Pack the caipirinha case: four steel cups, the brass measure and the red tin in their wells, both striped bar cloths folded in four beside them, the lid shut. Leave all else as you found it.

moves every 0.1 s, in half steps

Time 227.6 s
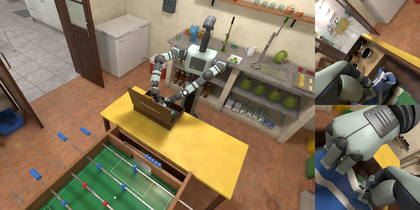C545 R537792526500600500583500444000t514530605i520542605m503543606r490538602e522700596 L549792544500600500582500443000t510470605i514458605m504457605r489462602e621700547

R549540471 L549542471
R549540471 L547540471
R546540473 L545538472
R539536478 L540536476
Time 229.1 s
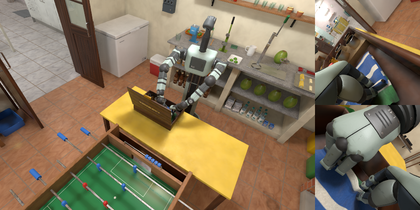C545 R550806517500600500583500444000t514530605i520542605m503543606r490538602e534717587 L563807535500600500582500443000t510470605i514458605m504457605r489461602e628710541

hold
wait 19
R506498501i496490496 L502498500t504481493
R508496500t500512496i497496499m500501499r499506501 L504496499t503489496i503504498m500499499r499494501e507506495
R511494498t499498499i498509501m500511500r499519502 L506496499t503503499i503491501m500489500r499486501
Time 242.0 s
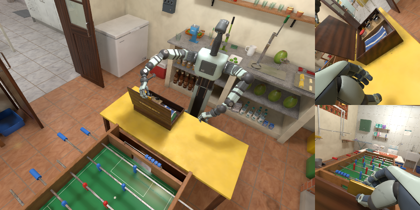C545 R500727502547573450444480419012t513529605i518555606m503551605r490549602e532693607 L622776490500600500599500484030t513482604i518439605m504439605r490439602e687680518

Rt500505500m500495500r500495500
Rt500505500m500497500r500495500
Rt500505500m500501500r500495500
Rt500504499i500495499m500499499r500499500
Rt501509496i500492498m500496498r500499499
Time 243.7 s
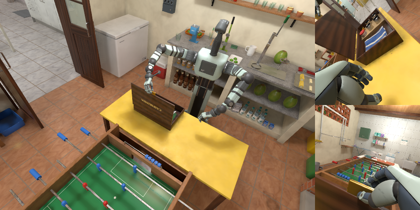C545 R509724516539572443447467422005t513532604i518552605m504549605r490546603e525690631 L622776490500600500599500484030t513482604i518439605m504439605r490439602e687680518

R563508589484502517500t500512496r500496498
R563518591484502517500
R564526593484502517500
R563536589482502517500t501514495
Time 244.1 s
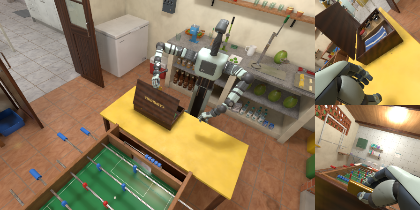C545 R522728536528569434451451428005t512532605i518550605m504548605r489547603e525700656 L622776490500600500599500484030t513482604i518439605m504439605r490439602e686680518

R562544586482502517500
R559552582484502517500t502515494
R555560577484502517500i500497499
R553568570483502515500r501494497
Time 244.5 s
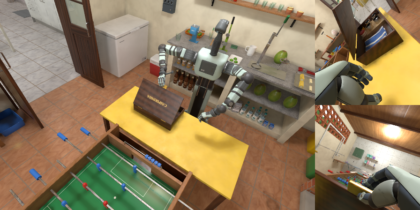C545 R535740553517563424457436436005t512531605i518549605m504548605r489548603e533714675 L622776490500600500599500484030t513482604i518439605m504439605r490439602e686681518

R550574566483502515500i500498499e513510517
R540566553485504513500m500497499e491492486
R527554536487504512500t504516494i500499500e470480449
R519544528490502510500i500500501
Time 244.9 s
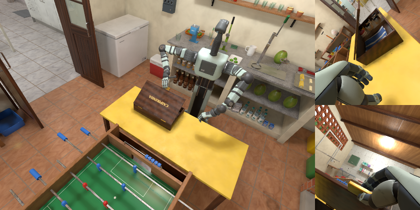C545 R543754565509556417463425445005t511530605i518548604m504548605r489548603e532715674 L622776490500600500599500484030t513482604i518439605m504439605r490439602e686681518

R519544528490504508500
R516538524491504506500
R514534519493502505500i500499499e491538445
R513530515491502504500t505517494i499495498m500498500r501494497e506552491
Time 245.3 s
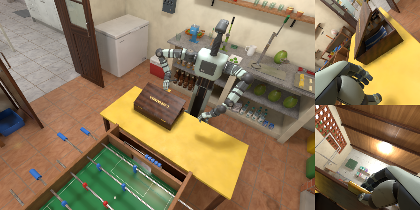C545 R546764569505551414467420450005t511530605i518548605m504548605r489549603e525717654 L622776489500600500599500484030t513482604i518439605m504439605r490439602e686681518

R513532517491504504500e512556511
R513534517493504505500e516552522
R513536515495502505500i500497499e520552521
R511540515494502507500t506517494e522552521
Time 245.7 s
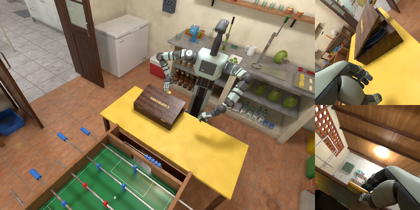C545 R548772572501546411470415456005t511530605i517547604m504549605r489549603e529729657 L622776490500600500599500484030t513482604i518439605m504439605r490439602e686681518

R511544515492502507500i500498499e527556520
R511546515493502505500r501494497e531556519
R510544512493502505500e532552515
R508542512493502505500e532550513
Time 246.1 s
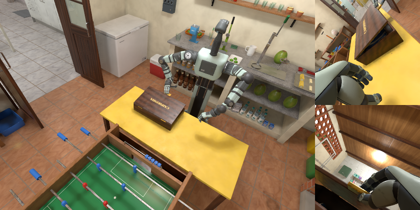C545 R549782574497540409474411462006t511529605i517547604m504549606r489550602e535742661 L622776490500600500599500484030t513482604i518439605m504439605r490439602e686681518

R508534510495502503500e527540508
R507526508498502502500t507518493r500494497e520528504
R505516505e514518503
R505512505500502500500e510512502
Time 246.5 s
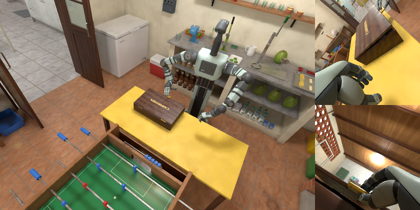C545 R550788575495537407476409465006t511529605i517547604m504550606r489551602e540749662 L622776490500600500599500484030t513482604i518439605m504439605r490439602e686681518

R505510505i500499499m500496498r501495498e510510502
R503508505500500500500e507508504
R505508505e507508504
R505508505500500500500e507508504
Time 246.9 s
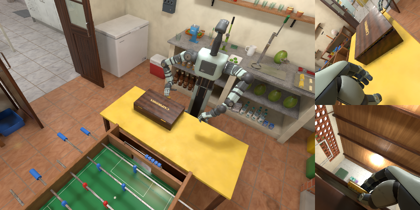C545 R550790575494536407478409466006t512530605i517548604m504551606r490551602e543751663 L622776489500600500599500484030t513482604i518439605m504439605r490439602e686681518

R505508505e507508504
R505506505500500498500e507508504
R505506505498500498500t508517494i500498500m500494498e509508504
R505506505e509508504
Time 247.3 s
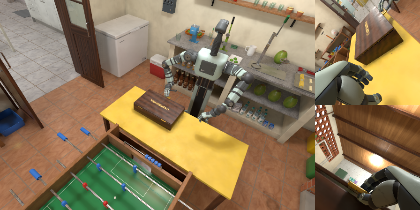C545 R550792575493534406478408468007t512530605i517548604m504551606r490552602e545754664 L622776489500600500599500484030t513482604i518439605m504439605r490439602e686680518

R504504503e505504503
R504502503
hold
hold
R505498505t507516494r500495498
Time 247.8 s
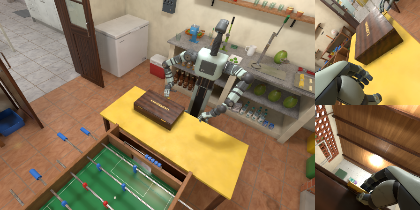C545 R550793576493534406478408468007t512529605i517548604m504551606r490552602e546755664 L622776490500600500599500484030t513482604i518439605m504439605r490439602e686681518

Rt503507498i500499500m500497499r500498499
R505496507t500499500i500501500m500500499r500501500e502496511
Rm500501500e503496513
R505496507i500501500r500501500
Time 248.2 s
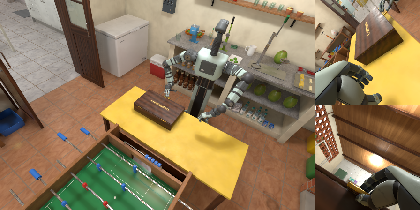C545 R550793576493534406478408468010t512527605i517548604m504551606r490553602e547754666 L622776490500600500599500484030t513482604i518439605m504439605r490439602e686681518

R502494509500500500500t500500499i500502500m500502500r500501500
R502490521t500499499i500503500m500503500r500502500e502490521
R503484535t501495499i500506500m500506500r500506500e503482535
R505480544t501493499i500510501m500507500r500509500e501476535
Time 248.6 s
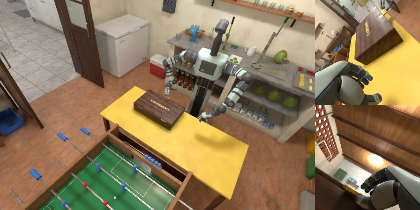C545 R550791581493535406478408468016t512524605i517551604m504554606r490555602e547752670 L622776489500600500599500484030t513482604i518439605m504439605r490439602e686681518

R503476546t501490500i500512501m500509500r500510500e499472533
R495460542t500493500m500506499e493458535
R488444540t500497500i500504500r500502500e482442535
R484432539e477432530
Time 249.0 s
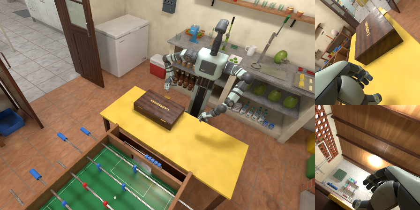C545 R549783590493535407478408467034t513516604i517563605m504563605r490564602e545742678 L622776490500600500599500484030t513482604i518439605m504439605r490439602e686681518

R482426539e470424518
R485438532e476436509
R490456520e490456510
R496476509e498480508
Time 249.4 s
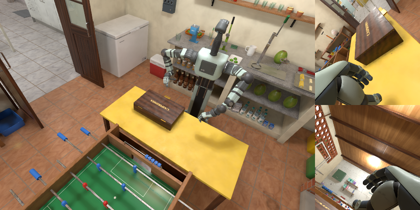C545 R546770597494535406478408467034t513516604i517563605m504563605r490564602e541729681 L622776490500600500599500484030t513482604i518439605m504439605r490439602e686681518

Re501494504
hold
hold
hold
hold
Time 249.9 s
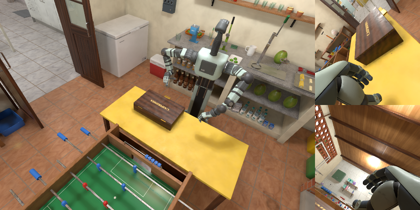C545 R545769597493535406478408468034t513516604i517563605m504563605r490564602e541728682 L622776490500600500599500484030t513482604i518439605m504439605r490439602e686681518

hold
R502500500
hold
hold
hold
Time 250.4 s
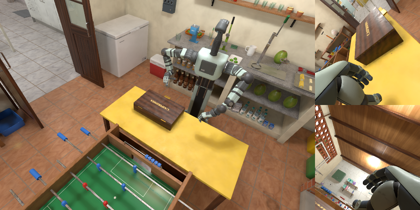C545 R545769597493535406478408468034t513516604i517563605m504563605r490564602e541728682 L622776490500600500599500484030t513482604i518439605m504439605r490439602e686681518

hold
hold
hold
hold
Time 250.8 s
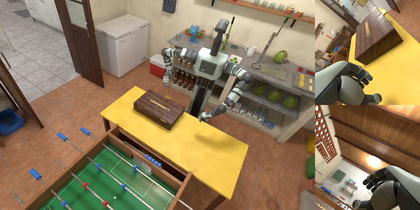C545 R545769597493534406478408468034t513516604i517563605m504563605r490564602e541728682 L622776490500600500599500484030t513482604i518439605m504439605r490439602e686681518

done
